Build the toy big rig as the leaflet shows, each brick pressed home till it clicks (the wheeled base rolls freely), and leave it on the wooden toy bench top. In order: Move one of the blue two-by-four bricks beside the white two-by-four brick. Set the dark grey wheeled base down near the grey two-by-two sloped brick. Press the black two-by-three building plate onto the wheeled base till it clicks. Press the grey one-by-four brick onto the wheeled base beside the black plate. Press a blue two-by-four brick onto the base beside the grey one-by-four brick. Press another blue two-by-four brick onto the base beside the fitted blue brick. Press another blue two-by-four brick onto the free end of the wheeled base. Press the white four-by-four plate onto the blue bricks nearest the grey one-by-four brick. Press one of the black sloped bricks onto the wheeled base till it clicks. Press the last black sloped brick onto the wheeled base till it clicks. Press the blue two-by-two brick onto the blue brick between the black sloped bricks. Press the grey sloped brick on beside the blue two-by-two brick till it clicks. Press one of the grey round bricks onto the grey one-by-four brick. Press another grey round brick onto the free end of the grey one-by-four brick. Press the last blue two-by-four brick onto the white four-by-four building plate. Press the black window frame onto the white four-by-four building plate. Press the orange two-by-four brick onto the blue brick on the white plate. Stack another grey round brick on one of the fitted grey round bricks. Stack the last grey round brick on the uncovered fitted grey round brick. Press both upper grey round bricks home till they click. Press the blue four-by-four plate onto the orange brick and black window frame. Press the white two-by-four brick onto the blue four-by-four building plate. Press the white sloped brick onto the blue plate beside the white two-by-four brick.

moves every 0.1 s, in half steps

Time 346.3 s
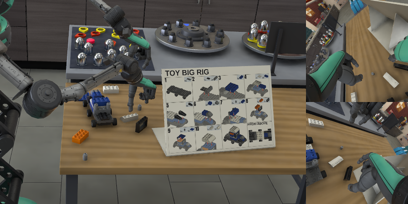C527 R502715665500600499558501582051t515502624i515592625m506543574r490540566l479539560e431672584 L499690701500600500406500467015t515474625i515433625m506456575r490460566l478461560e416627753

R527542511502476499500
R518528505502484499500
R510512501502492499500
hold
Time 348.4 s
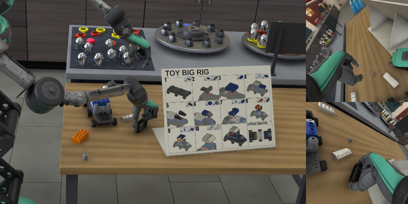C527 R504735666500600498546501589042t515508624i515586625m506543574r490540566l479539560e431674593 L499690701500600500406500467015t515474625i515433625m506456575r490460566l478461560e416627753

Rt500505500i500494500
Rt500501500i500499500
Rt500510500i500490500m500500499r500500499l500500499
Rt500520498i501481498m500500497r500500497l501500497
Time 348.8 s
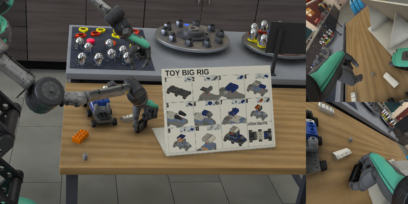C527 R504735666500600498546501589039t515509624i515584625m506543574r490540566l478539559e431674593 L499690701500600500406500467015t515474625i515433625m506456575r490460566l478461560e416627753

Rt501528496i502473496
Rm500500497r500500497
Rt502528496i503472496m500500497r500500497l501500497
Rm500500497
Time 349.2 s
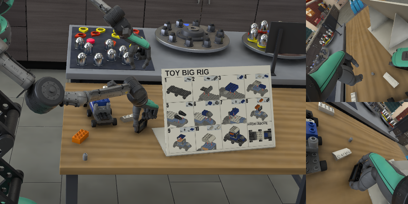C527 R504735666500600498546501589038t515511624i515583625m506544570r490540562l479539556e431674593 L499690701500600500406500467015t515474625i515433625m506456575r490460566l478461560e416627753

Rm500500497r500500497
R500496500i502473495m500500497r500500497l500500498 L498498501
R497482502500506500500e503496486 L498494511
R492462506500512500500m500500497r500501497l500501498 L496488527
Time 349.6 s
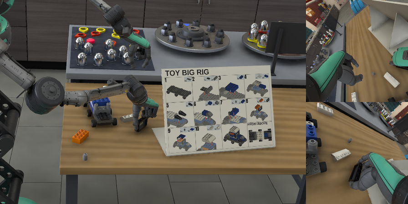C527 R504733666500600498549501587038t515510624i515583625m506544566r491540559l479539553e431674592 L499689703500600501406500467015t515474625i515433625m506456575r490460566l478461560e416627754

R479438512500522500500 L493488550
R467420519500530500500 L492490570e462492540
R451418531500536500500m500501498r499501499l500501499 L490498579e459492539
R437424539500538500500 L490506574
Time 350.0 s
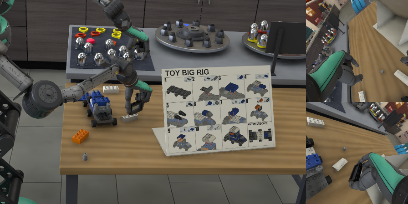C527 R496717671500600499567501575038t515510624i515583625m506544564r490541557l479541552e430674586 L497688717500600500406500467015t515474625i515433625m506456575r490460566l478461560e409626761

R426438547500538500500 L493510558
R419454552500538500500m500501499r500501499l500501499 L496512537498500501500
R412472556501538502500 L499506517
R411486557499540503500
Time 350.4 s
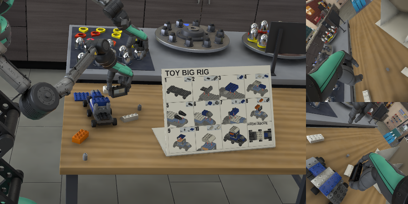C527 R479709681500600500585500553039t515510624i515583625m506545562r490542556l478542551e427678590 L497690724500600499406499467015t515474625i515433625m506456575r490460566l478461560e404627765

R410506556498538501500
R421518551498534501500
R442526536500526500500
R465526523500518500500
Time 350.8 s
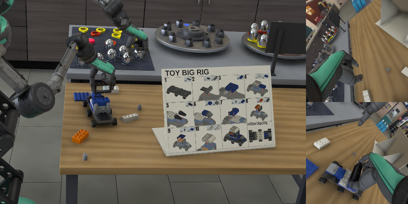C527 R465712690500600499594501533039t515510624i515583625m506545562r490542556l478542551e422683601 L496690724500600500406500467015t515474625i515433625m506456575r490460566l478461560e404627765

R483518511
hold
hold
hold
R492508503499500503500
